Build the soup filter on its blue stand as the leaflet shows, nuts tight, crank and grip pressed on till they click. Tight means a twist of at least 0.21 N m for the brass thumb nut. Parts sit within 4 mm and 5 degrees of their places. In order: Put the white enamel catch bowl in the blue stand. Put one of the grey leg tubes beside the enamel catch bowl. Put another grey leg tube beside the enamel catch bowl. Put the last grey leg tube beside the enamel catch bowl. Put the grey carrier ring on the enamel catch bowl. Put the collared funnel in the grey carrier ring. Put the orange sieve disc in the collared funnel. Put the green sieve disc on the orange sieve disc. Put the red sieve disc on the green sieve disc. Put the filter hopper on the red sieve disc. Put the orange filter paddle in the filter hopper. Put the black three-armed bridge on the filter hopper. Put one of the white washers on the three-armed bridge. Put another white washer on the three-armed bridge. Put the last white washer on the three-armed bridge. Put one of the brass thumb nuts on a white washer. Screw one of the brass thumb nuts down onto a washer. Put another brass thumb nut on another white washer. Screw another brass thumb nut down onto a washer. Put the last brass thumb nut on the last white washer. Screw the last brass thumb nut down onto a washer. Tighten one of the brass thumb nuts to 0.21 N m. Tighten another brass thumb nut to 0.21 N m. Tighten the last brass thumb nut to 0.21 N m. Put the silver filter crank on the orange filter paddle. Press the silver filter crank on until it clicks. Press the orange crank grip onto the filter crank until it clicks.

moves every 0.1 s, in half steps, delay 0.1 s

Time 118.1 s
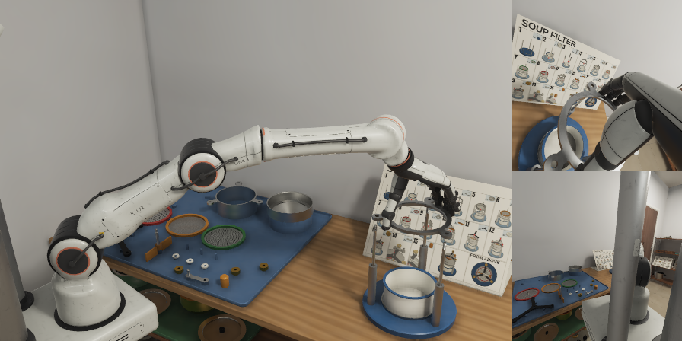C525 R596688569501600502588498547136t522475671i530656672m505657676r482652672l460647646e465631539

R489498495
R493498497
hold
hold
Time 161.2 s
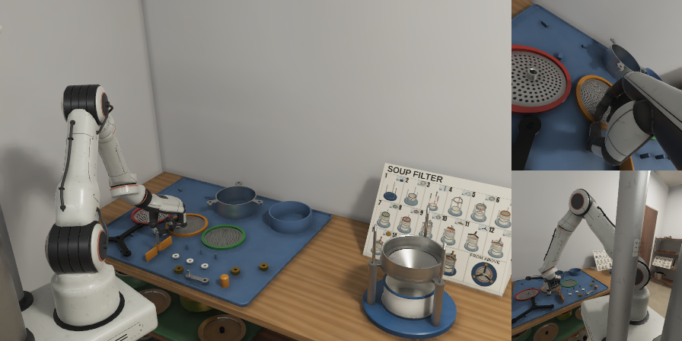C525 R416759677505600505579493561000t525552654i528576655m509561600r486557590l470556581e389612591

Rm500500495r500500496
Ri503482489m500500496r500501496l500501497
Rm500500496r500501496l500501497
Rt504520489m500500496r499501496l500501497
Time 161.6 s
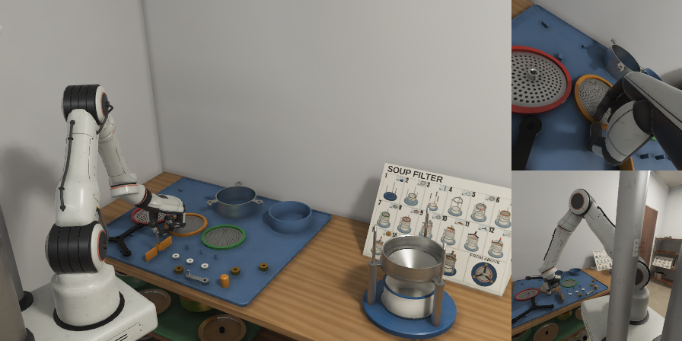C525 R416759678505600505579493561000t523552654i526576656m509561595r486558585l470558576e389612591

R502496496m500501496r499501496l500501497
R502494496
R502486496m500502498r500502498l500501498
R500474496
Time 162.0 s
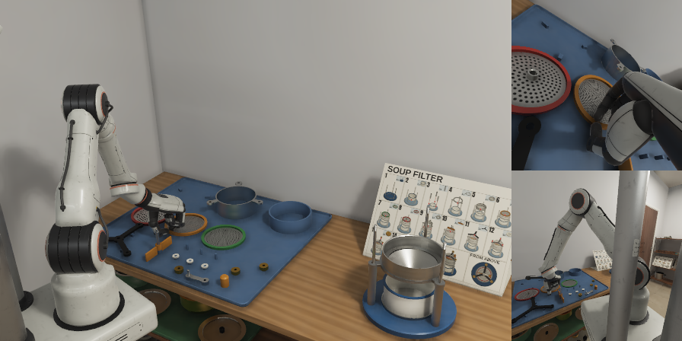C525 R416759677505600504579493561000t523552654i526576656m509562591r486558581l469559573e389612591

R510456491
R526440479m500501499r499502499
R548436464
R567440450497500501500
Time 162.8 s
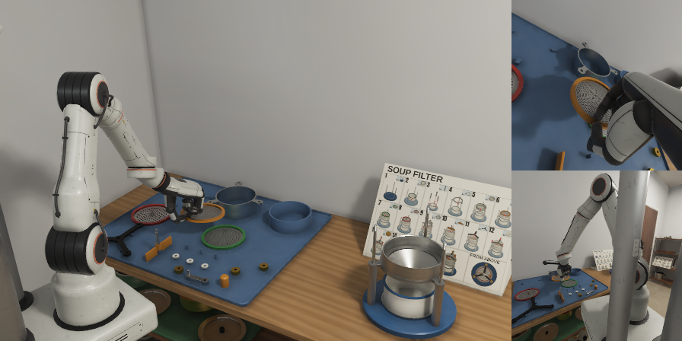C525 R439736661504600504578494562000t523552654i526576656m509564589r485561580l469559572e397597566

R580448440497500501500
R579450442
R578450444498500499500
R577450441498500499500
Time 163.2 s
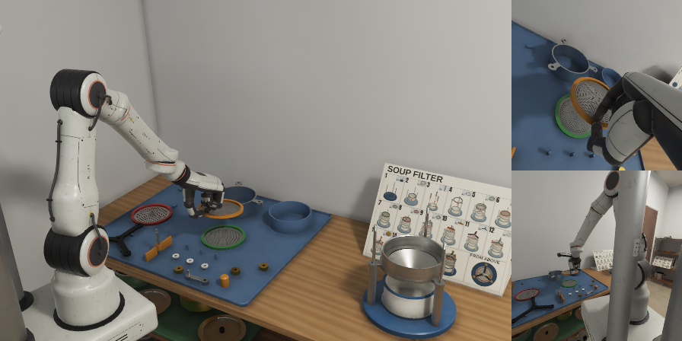C525 R456725649503600503578496563000t523552654i526576656m509564589r485561580l469559572e399592552

R574452442497500501500
R570456447
R566456452
R563456453498500499500
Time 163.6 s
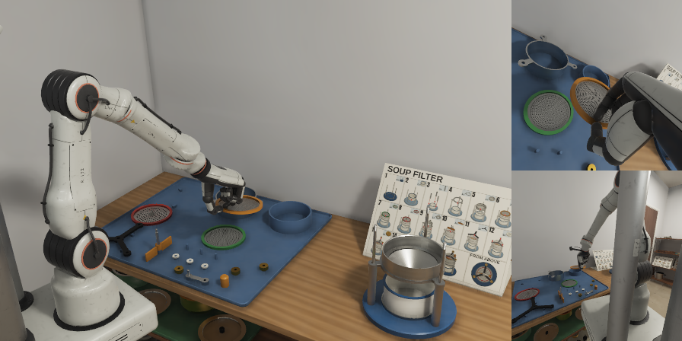C525 R471715637502600503578497563000t523552654i526576656m509564589r485561580l469559572e398591543

R563456453497498501500
R564458451
R567456448
R570452447498498499500
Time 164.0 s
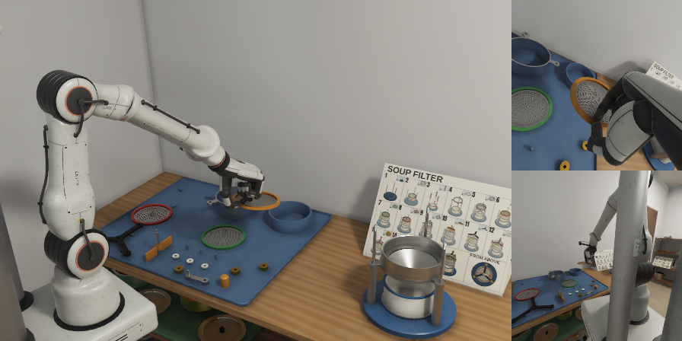C525 R486706627501600502577498563000t523552654i526576656m509564589r485561580l469559572e397590539

R575452445
R579450442497500501500
R579450442497500501500
R577450441
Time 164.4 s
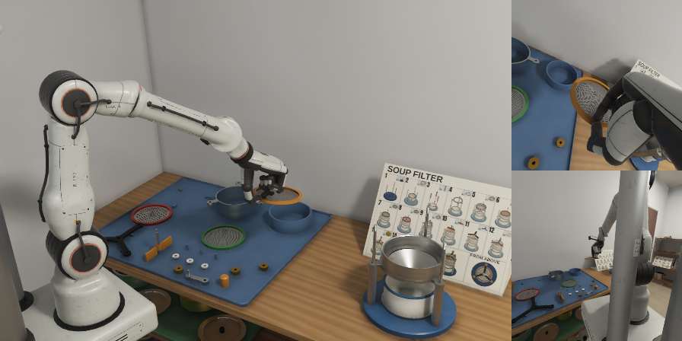C525 R501697616500600501577499564000t523552654i526576656m509564589r485561580l469559572e399590538

R577450441498498499500
R576450443
R578450444497500501500
R578452444497500501500t506520490i504481488
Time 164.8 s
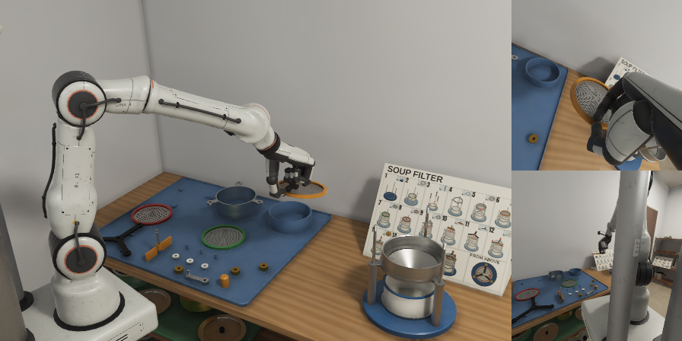C525 R520685602499600500576500565000t523552654i526576656m509564589r485561580l469559572e406591539

R581454441497498501500
R581462441
R582470439498500499500
R584476435
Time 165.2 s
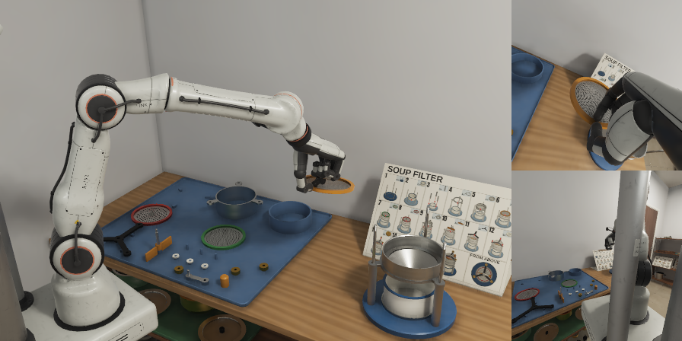C525 R538676589498600499575502566000t523552655i527576657m509564589r485561580l469559572e418595539

R586482436498500499500
R586492436
R586500436
R586506436
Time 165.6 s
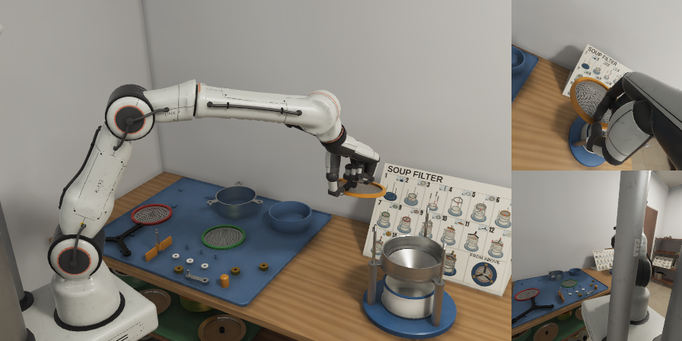C525 R555675577498600498575503566000t523552655i527576657m509564589r485561580l469559572e430599538

R583512437500500500500
R580514438
R573512446
R559508458
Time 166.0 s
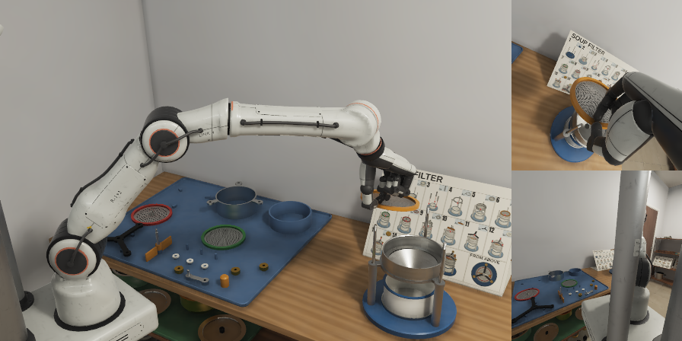C525 R575678562496600498575504566000t523552655i527576657m509564589r485561580l469559572e452615534

R548506464499500497500
R535504474
R523502481
R512500488
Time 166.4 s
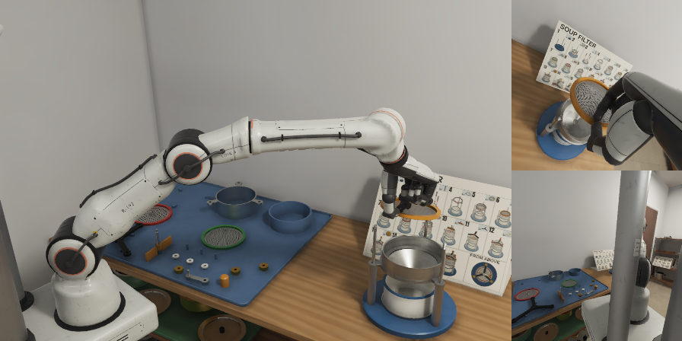C525 R583680556497600497575504566000t523552655i527576657m509564589r485561580l469559572e461625532

R504498495
hold
hold
Rt507520489i504481487
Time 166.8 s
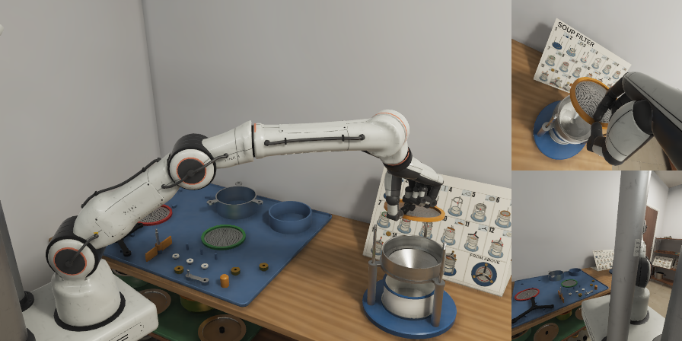C525 R584680555497600497575504566000t523552655i527576657m509564589r485561580l469559572e462626532

hold
hold
R495496502
hold
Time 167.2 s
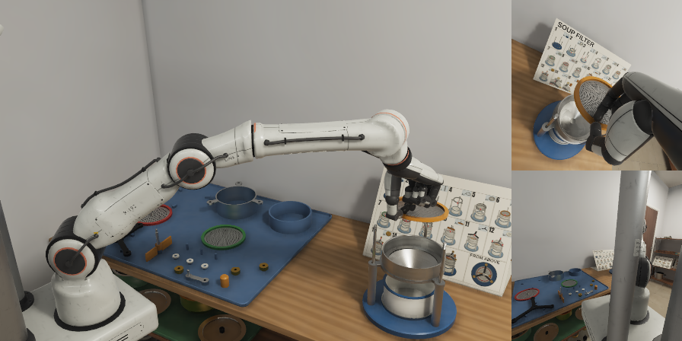C525 R584680555497600497575504566000t525552655i526576656m509564589r485561580l469559572e461626532

hold
hold
R496518500498500504500
R496538500496500509500
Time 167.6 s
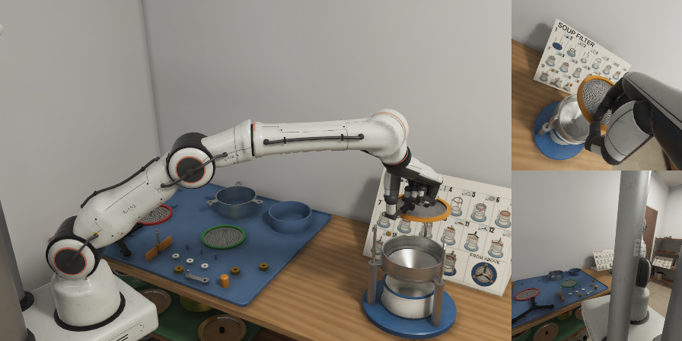C525 R584681555496600497575505566000t526551655i526576656m509564589r485561580l469559572e462626532

R497556501495500513500
R496560500494502515500
R494566500494502515500
R496564500495500513500
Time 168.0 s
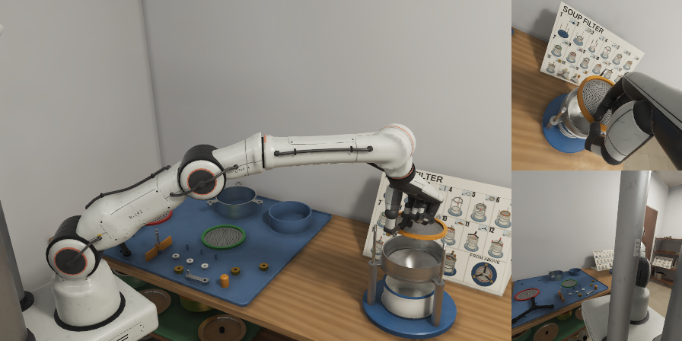C525 R583695555485599493574516565000t526551655i526576656m509564589r485561580l469559572e468636533

R499564502496500509500
R501562503
R502550505
R504536506
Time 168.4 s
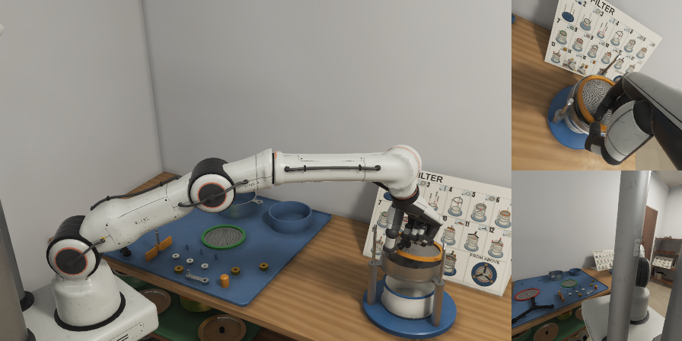C525 R583708556481598491573520565000t526551655i526576656m509564589r485561580l469559572e471643534

R502522505t503521489i504482488
R501512503
R500502500
R498498499501500498500
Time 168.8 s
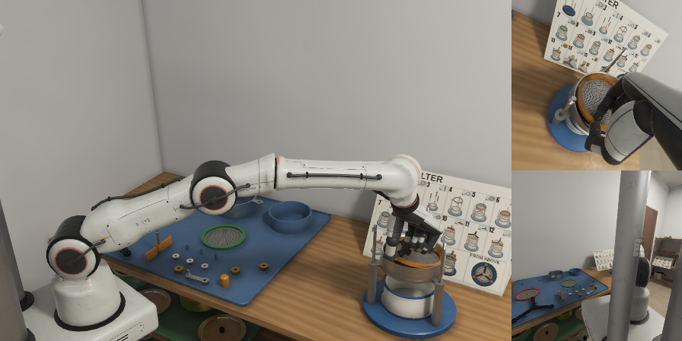C525 R584712556481598491573520565000t526552655i526576656m509564589r485561580l469559572e471644534

hold
hold
Rt502516492i503486491
Rt501505497i501495497
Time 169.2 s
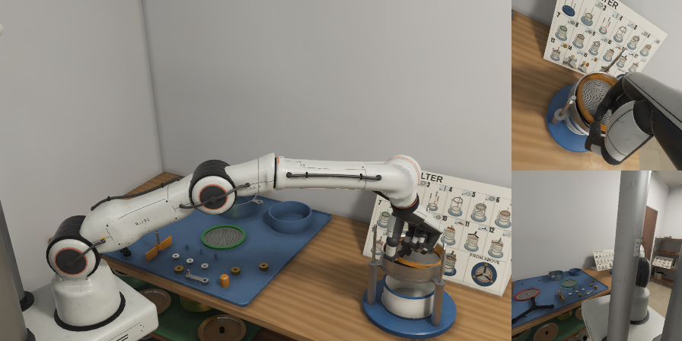C525 R584712556481598491573520565000t526552655i526576656m509564589r485561580l469559572e471644534

Rt500499500i500501500
Rt500498500
Rt500498500i500502500
Rt500495500i499507500m500500503r500499502l500499502
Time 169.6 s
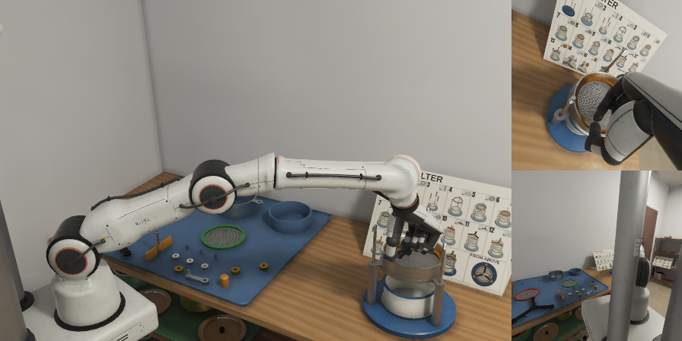C525 R584712556482598491574520565000t526550655i526577656m509564589r485561580l469559572e471643534

Rt499492500i498511500m500498509r500500505l500499505
Rt499495500m500499506r500499506l500498504
Rt499499500m500499509r501495506l501497507
Rt499501500i500502500m500499507r501496506l501498506
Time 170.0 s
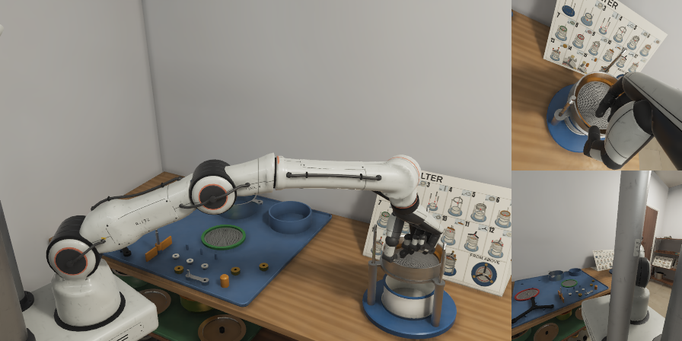C525 R584712556482598491574520565010t525544655i525588656m509563598r486558587l469557578e471643534

Rm500499507r500499507l501501504
Rm500500503l501500503
Rm500500502
Rr500500501
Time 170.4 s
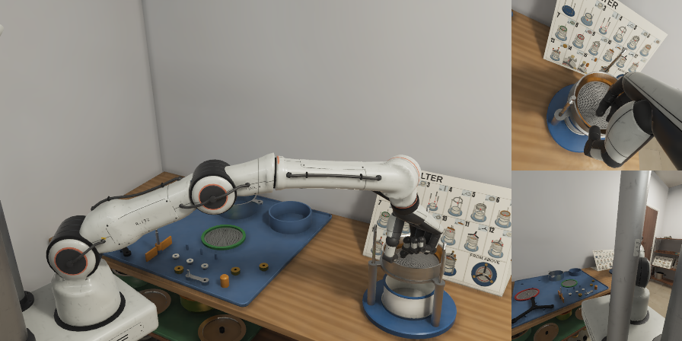C525 R584712556482598491574520565009t524545655i525589656m509562604r486557593l470556584e471643534

Rm500500501
R497492501l500500501
R497488501
R496480500
R496474498
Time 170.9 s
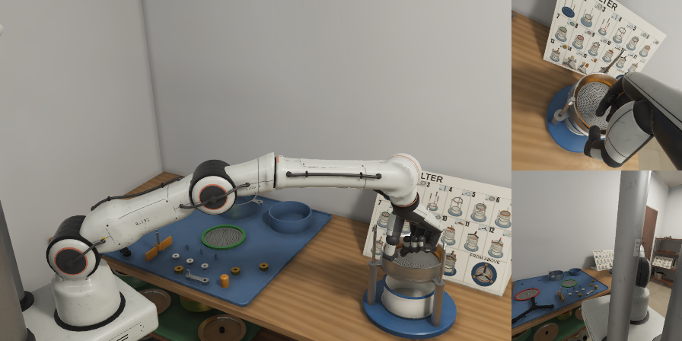C525 R584710556481598491574520565009t524545655i525589656m509561605r486557594l469556585e471643534

R498466499
R497470501
R497480501
R496492500
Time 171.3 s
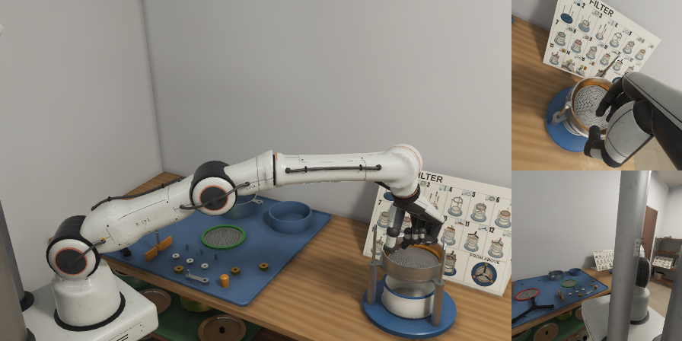C525 R584705556482598491574519565009t524545655i525589656m509561605r486557594l469556585e472644534

hold
hold
R487480490t500499500i500501500
R475462481501502498500
